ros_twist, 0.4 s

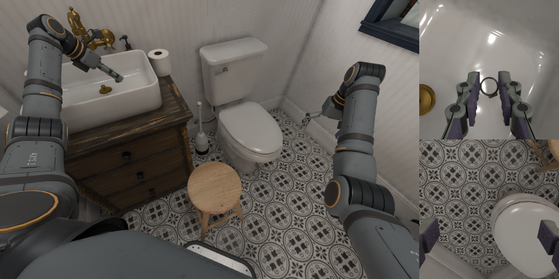R 641 -216 832, 0 0 -100, 0 100 0, 106. L 585 597 927, 50 -17 -85, -29 -96 1, 21. Camera 126 27 1306, 58 21 -79, 34 -94 0

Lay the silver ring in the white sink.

right_twist: {linear: {x: 0.000, y: 0.000, z: 0.000}, angular: {x: 0.00, y: 0.00, z: 0.00}}
right_gripper: {position: 0.106}
left_twist: {linear: {x: -0.015, y: 0.035, z: -0.151}, angular: {x: 0.02, y: 0.04, z: 0.05}}
left_gripper: {position: 0.018}
